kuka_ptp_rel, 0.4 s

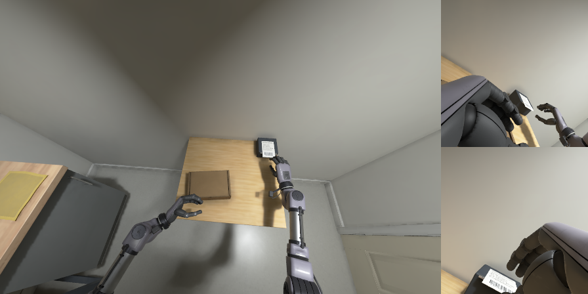R joints 6 7 81 89 -18 -75, 613 -198 113, 69 30 -65, 66 9 74, 29, tips 15 25 125, 22 68 125, 5 68 125, -13 69 122, -33 69 109. L joints -38 20 125 98 -32 -2, 300 124 191, 17 -97 -17, -99 -17 0, 24, tips 15 -27 124, 22 -66 125, 5 -66 125, -13 -67 122, -32 -68 109. Torso joints 579. Base. Head 12 60. Camera 225 14 875, 49 10 -87, 21 -98 0

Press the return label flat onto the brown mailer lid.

R: PTP_REL {A1 1.64, A2 0.35, A3 -3.11, A4 4.78, A5 -0.30, A6 -4.71}
R: GRIP(28.6)
L: PTP_REL {A1 0.11, A2 0.00, A3 -0.02, A4 -0.08, A5 -0.01, A6 0.10}
